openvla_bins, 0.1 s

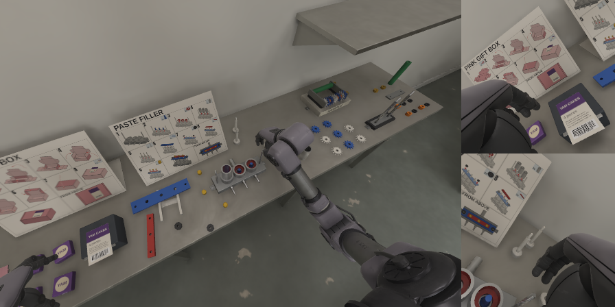R 133 -17 720, -1 53 85, -35 -80 50, 53, tips 15 13 124, 24 81 126, 5 81 126, -11 40 66, -27 38 59. L -456 327 456, 0 53 85, 56 70 -44, 96, tips 15 12 123, 26 -105 124, 5 -106 125, -16 -106 122, -40 -102 103. Base. Head -34 58. Camera 776, 0 -53 -85

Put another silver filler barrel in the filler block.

146 123 134 126 141 148 142 128 128 128 128 128 128 128 128 128 128 128 128 128 128 128 128 128 128 128 128 128 255 128 128 128 128 128 128 128 128 128 128 128 128 128 128 128 128 128 128 128 128
